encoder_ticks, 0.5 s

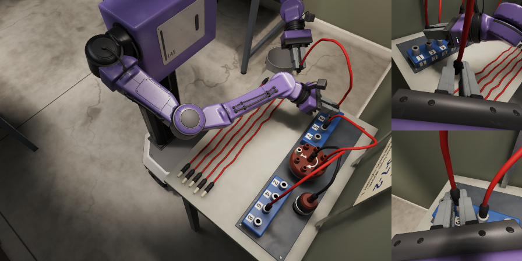R joints 66 -3 94 71 -5 53 54, 610 217 120, 76 50 -42, 54 -84 -1, 14. L joints 67 108 92 138 128 13 -59, 436 260 173, 67 -61 -43, -67 -74 1, 14. Torso joints 784. Base. Camera 645 -455 867, -37 34 -86, 73 69 -4
2803,2010,3117,2855,1992,2646,2661,14,2806,3274,3095,3623,3506,2195,1380,14,784,0,0,2048

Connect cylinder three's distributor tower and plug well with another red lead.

2800,2002,3116,2832,1994,2628,2662,0,2806,3274,3095,3623,3506,2196,1379,0,784,0,0,2048
